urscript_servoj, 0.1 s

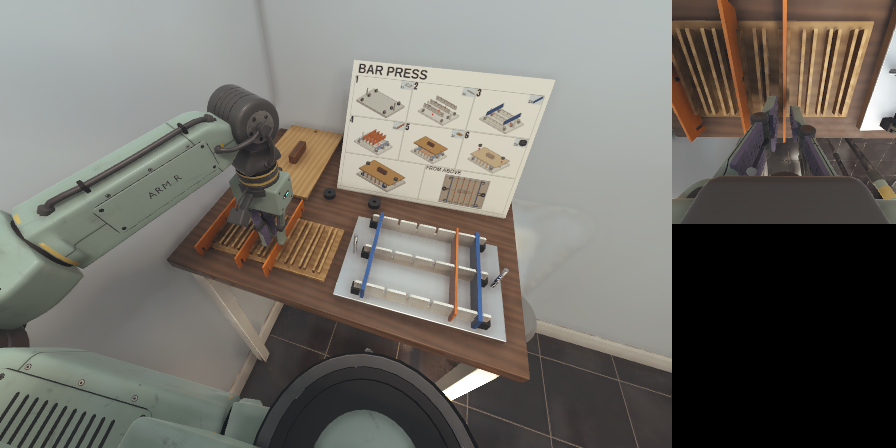R joints -99 99 75 125 -106 -97 -23, 534 217 912, 0 0 -100, -8 -100 0, 15. Torso joints 618. Base. Head 14 50. Camera 231 18 1344, 63 15 -76, 24 -97 0
servoj([-1.7254, 1.7281, 1.3021, 2.1785, -1.8550, -1.7000, -0.4078])
rq_move(223)
set_torso([0.618])
set_base([0.000, 0.000, 0.0000])
set_head([0.2386, 0.8655])

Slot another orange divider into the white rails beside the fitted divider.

servoj([-1.7264, 1.7024, 1.3395, 2.1963, -1.8139, -1.6812, -0.4142])
set_base([0.000, 0.000, -0.0001])
